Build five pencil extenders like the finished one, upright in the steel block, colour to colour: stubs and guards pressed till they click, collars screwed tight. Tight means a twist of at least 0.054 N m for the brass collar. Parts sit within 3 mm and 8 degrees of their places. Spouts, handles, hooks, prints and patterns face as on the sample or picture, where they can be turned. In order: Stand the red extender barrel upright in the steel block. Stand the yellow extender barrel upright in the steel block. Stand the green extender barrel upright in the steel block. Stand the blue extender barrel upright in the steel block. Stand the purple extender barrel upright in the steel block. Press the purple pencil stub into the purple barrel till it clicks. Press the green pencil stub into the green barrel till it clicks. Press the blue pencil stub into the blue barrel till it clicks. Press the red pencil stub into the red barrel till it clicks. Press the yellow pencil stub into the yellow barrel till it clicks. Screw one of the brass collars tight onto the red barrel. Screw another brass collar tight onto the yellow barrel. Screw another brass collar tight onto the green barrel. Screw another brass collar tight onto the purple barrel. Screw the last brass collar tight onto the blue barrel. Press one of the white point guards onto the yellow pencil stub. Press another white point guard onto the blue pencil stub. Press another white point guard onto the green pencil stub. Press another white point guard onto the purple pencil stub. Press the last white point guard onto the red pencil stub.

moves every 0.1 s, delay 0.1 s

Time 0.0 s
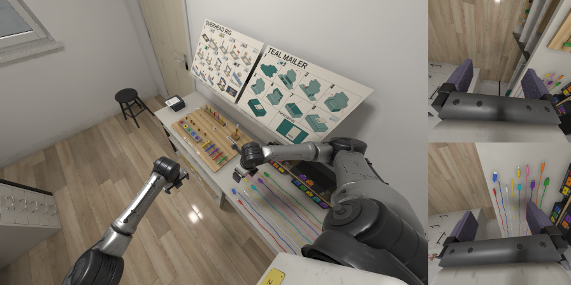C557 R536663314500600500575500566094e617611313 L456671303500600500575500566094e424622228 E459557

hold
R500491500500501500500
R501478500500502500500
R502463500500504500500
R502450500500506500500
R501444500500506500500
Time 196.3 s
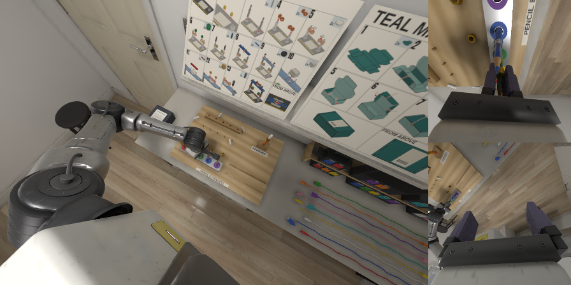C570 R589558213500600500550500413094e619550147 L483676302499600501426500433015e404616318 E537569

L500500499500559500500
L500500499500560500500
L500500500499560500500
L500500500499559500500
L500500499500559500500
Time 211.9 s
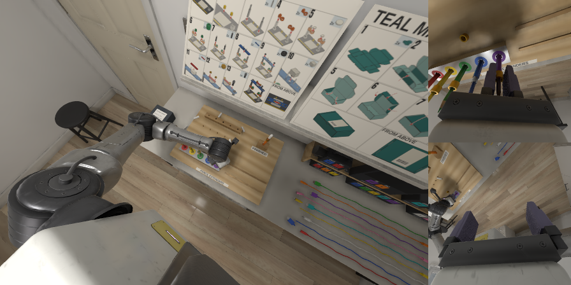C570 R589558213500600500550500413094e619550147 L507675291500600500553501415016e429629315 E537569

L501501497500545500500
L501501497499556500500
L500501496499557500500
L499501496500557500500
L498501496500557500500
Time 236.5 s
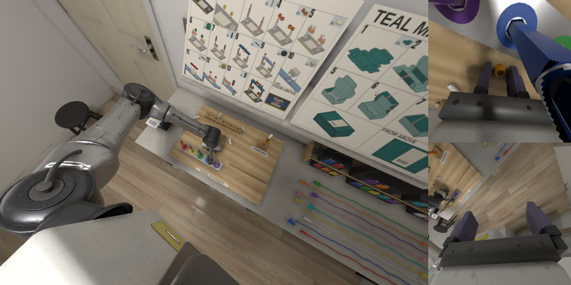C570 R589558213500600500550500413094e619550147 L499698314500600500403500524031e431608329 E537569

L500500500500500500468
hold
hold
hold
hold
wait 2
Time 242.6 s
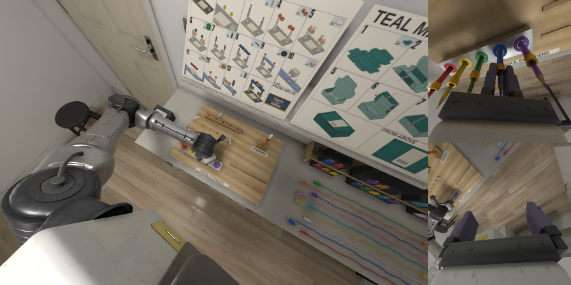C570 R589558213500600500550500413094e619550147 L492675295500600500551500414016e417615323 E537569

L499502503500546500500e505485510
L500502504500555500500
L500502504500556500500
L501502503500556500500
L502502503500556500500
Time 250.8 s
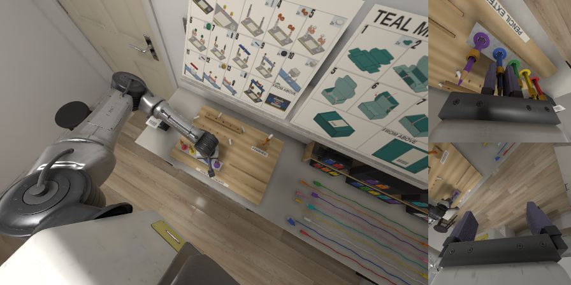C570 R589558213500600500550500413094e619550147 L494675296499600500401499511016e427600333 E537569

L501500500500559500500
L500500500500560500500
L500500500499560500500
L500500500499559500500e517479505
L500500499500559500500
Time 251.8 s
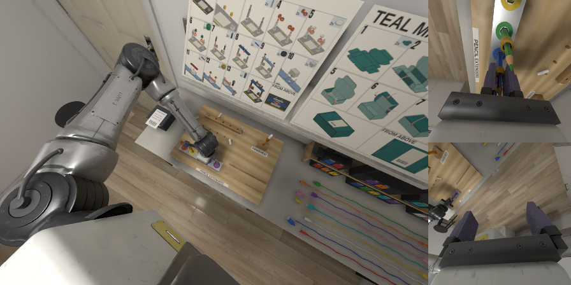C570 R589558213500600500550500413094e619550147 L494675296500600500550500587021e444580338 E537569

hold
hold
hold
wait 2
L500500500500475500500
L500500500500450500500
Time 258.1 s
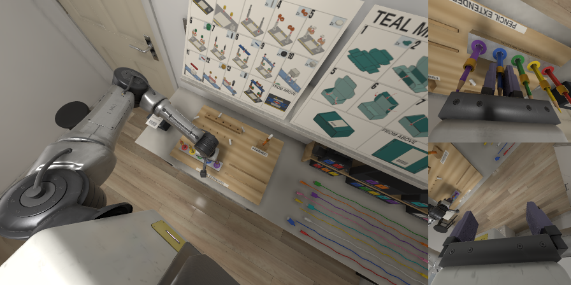C570 R589558213500600500550500413094e619550147 L494676296499600500409499542016e431596334 E537569

L500500499500560499500
L500500500499559500500e517480505
L500500500499559500500
L500500500500559500500
L500500500500555500510
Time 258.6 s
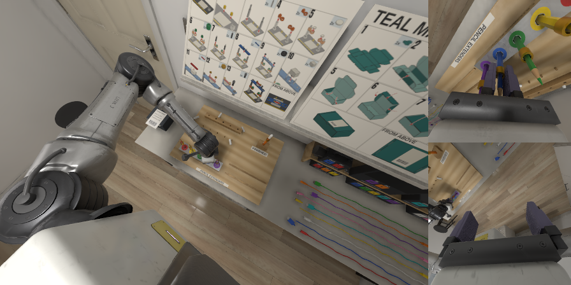C570 R589558213500600500550500413094e619550147 L494676296500600500499500600016e439585337 E537569

L500499500500535500509
hold
hold
L500500500500500500500
hold
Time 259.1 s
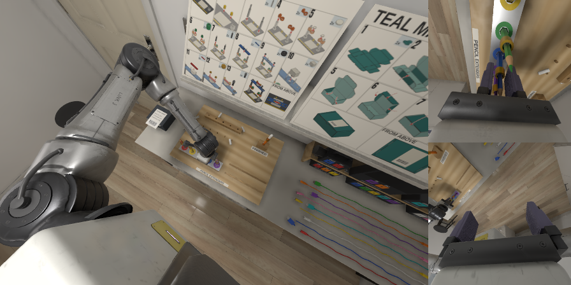C570 R589558213500600500550500413094e619550147 L494675296500600500550500587025e444580338 E537569

hold
hold
L501500500500475500500
L501500500500450500500
L499500500500441500500
L499500500500440500500
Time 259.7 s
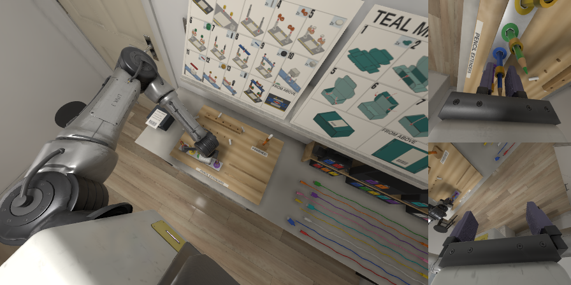C570 R589558213500600500550500413094e619550147 L494675296500600500516500599025e440584337 E537569

L500500500500440500500
L500500500500441500500
L500501500500441500500
L500501500501441500500e489515495
L500500500501441500500
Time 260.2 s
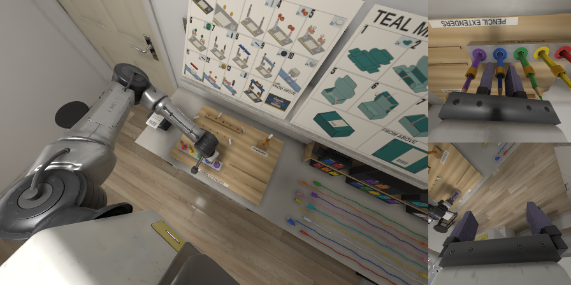C570 R589558213500600500550500413094e619550147 L494675296500600500418500557025e431595335 E537569

L500500500500440500500
L500500499500440500500
L500500500500441500500
L500500500500441500500
L500501500500445500475e492513493
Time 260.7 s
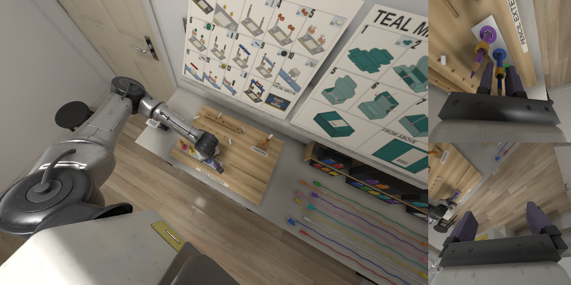C570 R589558213500600500550500413094e619550147 L494675296500600500413500451025e425604331 E537569

L500500500501466500500
L501500500501488500500
L500500500500498500500
hold
hold
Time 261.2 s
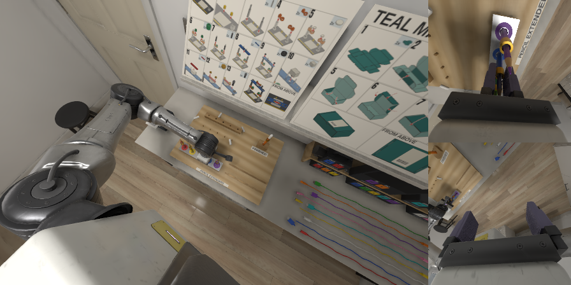C570 R589558213500600500550500413094e619550147 L494675296500600500450500413016e423607329 E537569

hold
hold
L500500500500524500500
L500500500500547500500
L500500500500555500500
L500500500500555500500e511484508
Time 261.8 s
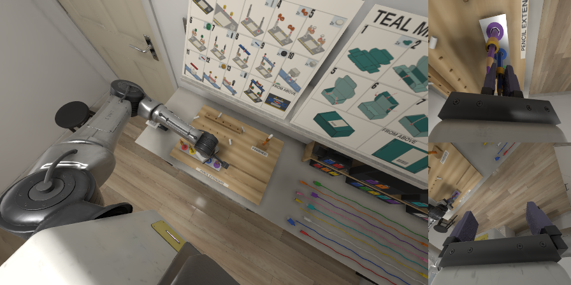C570 R589558213500600500550500413094e619550147 L494675296500600500417500444016e424605330 E537569

L500500500500555500500
L500500500500555500500
L500500500500555500500
L501500500500556500500
L501500500500556500500e515482506
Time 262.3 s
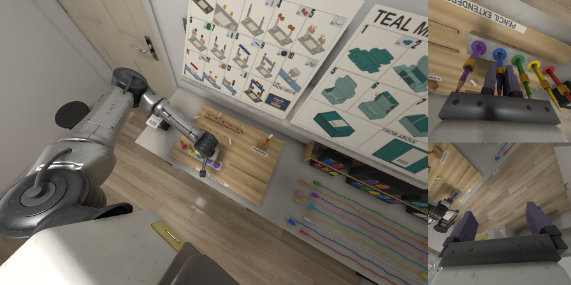C570 R589558213500600500550500413094e619550147 L494675296500600500410500543016e429597334 E537569

L501500500500556500500
L501500500500555500500
L501500500500553500500
L500500500500542500500
L500500499500528500500
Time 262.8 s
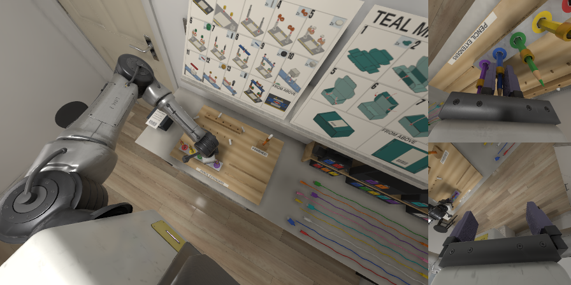C570 R589558213500600500550500413094e619550147 L494676296500600501489499599015e437588337 E537569

L500500499499514500500
hold
L499500500500501500500
hold
hold
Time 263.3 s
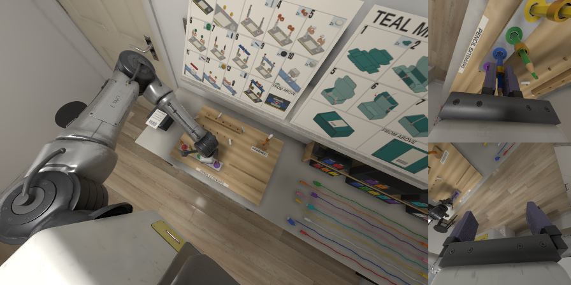C570 R589558213500600500550500413094e619550147 L494676296500600500507500600015e439585337 E537569

L500500500500500500513
hold
hold
hold
hold
hold
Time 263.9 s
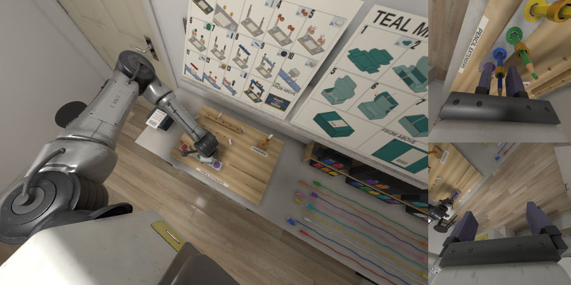C570 R589558213500600500550500413094e619550147 L494676296500600500507500600028e439585337 E537569

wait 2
L500493500
L500484500
L500473500
L499467501500497500500
L497465503500482500500
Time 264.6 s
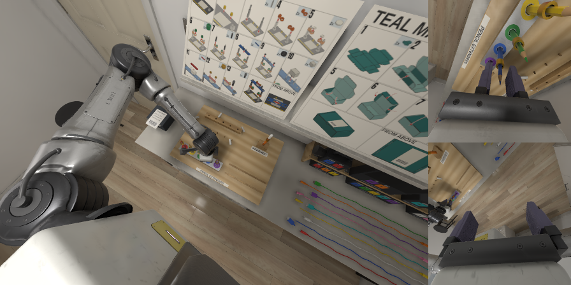C570 R589558213500600500550500413094e619550147 L494667296500600500507500600028e438581338 E537569

L493467508500465500497
L483478518500455501500e464490499
L476490527500450501500e455495496
L475503533500449500500e455501493
L478513536500449500500
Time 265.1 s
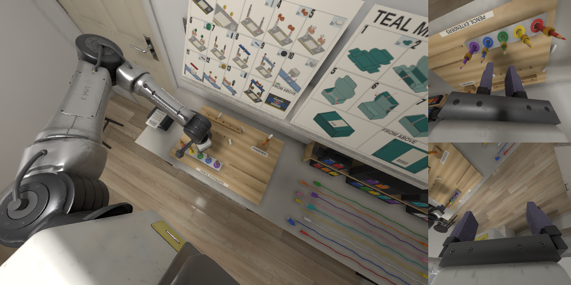C570 R589558213500600500550500413094e619550147 L486655305500600500438500578025e422574338 E537569

L482518537500450500500
L485519537500450500500
L487520538500449500500
L490520538501449500500
L492520539501449500500e497506498
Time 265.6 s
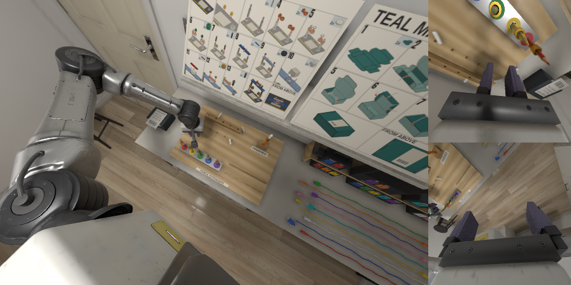C570 R589558213500600500550500413094e619550147 L477665325500600500400500493025e406579333 E537569

L494520539500449500500
L495519539500450500500
L495520538501450500500
L497521539501450500500
L498521540500449500500
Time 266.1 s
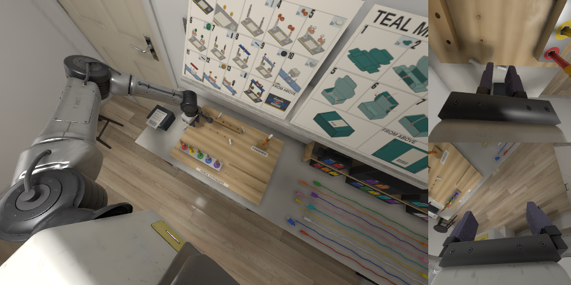C570 R589558213500600500550500413094e619550147 L474676347500600500448500414025e406585332 E537569

L498521539500449500500e516512502
L498521536501451500500
L499519530501458500500
L500518522501468500500
L500519512500482500500
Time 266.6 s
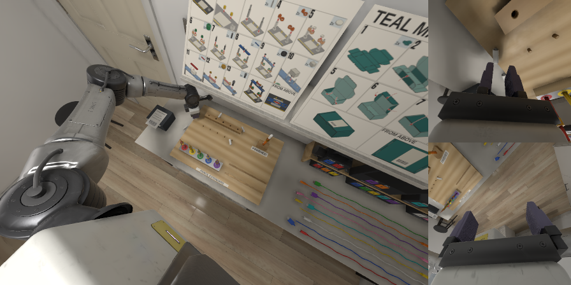C570 R589558213500600500550500413094e619550147 L473687366500600500533500406025e415593333 E537569

L500518503
L500511500
hold
hold
hold
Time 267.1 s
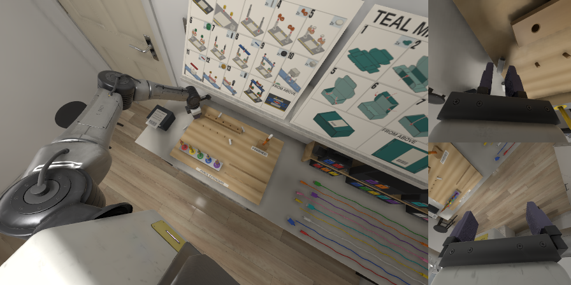C570 R589558213500600500550500413094e619550147 L473693368500600500542500409025e419598332 E537569

L500505498500499500500
L500510497
L500513497
L500513498
L501508500
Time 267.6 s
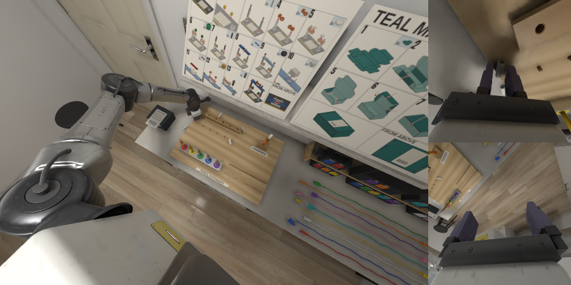C570 R589558213500600500550500413094e619550147 L473698367500600500543500410025e420600331 E537569

hold
hold
L499500499500500501475
hold
hold
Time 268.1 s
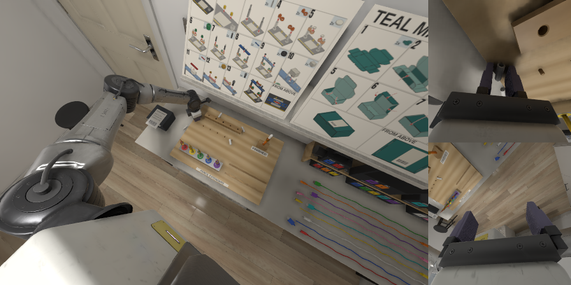C570 R589558213500600500550500413094e619550147 L473699367499600500543500410025e421601331 E537569

hold
hold
hold
hold
hold
L500494500
